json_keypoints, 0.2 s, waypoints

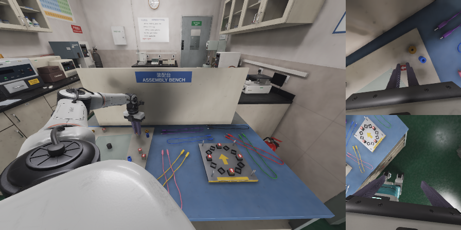R 335 -163 524, 0 0 -100, 0 -100 0, 128. L 292 720 38, 0 0 -100, 55 -83 0, 19. Base. Head 54 32. Camera 124 72 571, 50 68 -53, 81 -59 0
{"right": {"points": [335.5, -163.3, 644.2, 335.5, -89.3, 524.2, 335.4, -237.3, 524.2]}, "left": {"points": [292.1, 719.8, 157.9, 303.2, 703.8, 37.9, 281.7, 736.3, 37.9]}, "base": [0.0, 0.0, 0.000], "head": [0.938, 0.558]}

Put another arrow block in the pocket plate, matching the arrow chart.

{"right": {"points": [334.8, -163.4, 644.5, 334.8, -89.4, 524.5, 334.8, -237.4, 524.5]}, "left": {"points": [294.5, 716.6, 189.9, 300.6, 708.5, 69.9, 289.5, 725.2, 69.9]}, "base": [0.1, 0.0, 0.000]}
